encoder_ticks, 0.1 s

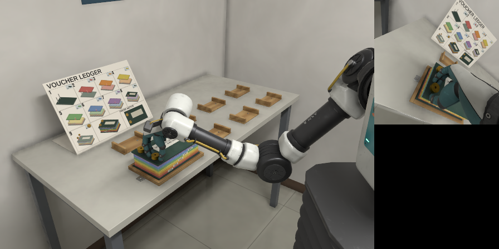R joints 32 9 89 -14 -88 35, 566 -357 91, 0 0 -100, 76 -66 -1, 31, tips 14 24 124, 24 70 125, 6 69 125, -9 40 63, -21 39 58. Torso joints 333. Base. Camera 403 518 651, 6 -89 -45, -100 -5 -2
2408,2154,3059,1890,1041,2448,31,14,24,124,24,70,125,6,69,125,-9,40,63,-21,39,58,333,0,0,2048

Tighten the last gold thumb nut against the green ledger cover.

2408,2155,3060,1894,1044,2445,31,14,23,124,24,70,125,6,69,125,-9,40,65,-21,39,60,333,0,0,2048
